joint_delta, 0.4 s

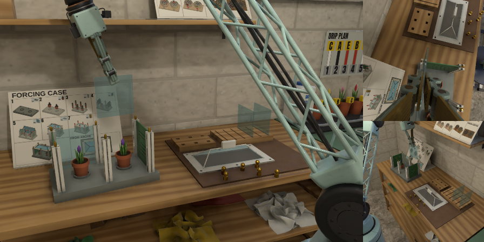R joints 5 33 67 -18 90 121, 825 -170 345, -20 -29 -94, -83 56 0, 2. Torso joints 17. Camera 74 658 550, 47 -83 -32, -87 -49 1

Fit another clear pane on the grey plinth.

R503499508506489498498
